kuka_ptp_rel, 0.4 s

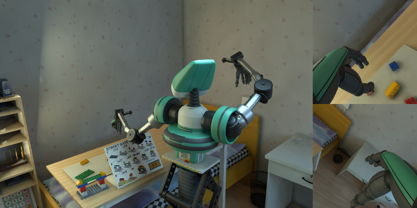R joints 121 17 -80 71 -99 96 -127, 528 -20 602, 0 0 -100, 100 0 0, 96, tips 15 -12 123, 21 106 124, 4 106 125, -13 107 122, -28 104 102. L joints -27 36 81 81 35 -74 1, 70 809 191, 0 -2 -100, -35 -94 2, 43, tips 15 -18 125, 23 -76 126, 6 -76 125, -10 -40 66, -21 -39 60. Torso joints 371. Base. Camera -1094 -799 971, 68 68 -27, 69 -72 -4

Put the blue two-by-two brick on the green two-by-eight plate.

R: PTP_REL {A1 0.02, A2 0.11, A3 0.03, A4 0.18, A5 0.02, A6 0.04, A7 0.07}
L: PTP_REL {A1 6.93, A2 3.71, A3 -9.86, A4 -11.37, A5 -2.18, A6 8.98, A7 0.80}
L: GRIP(43.8)
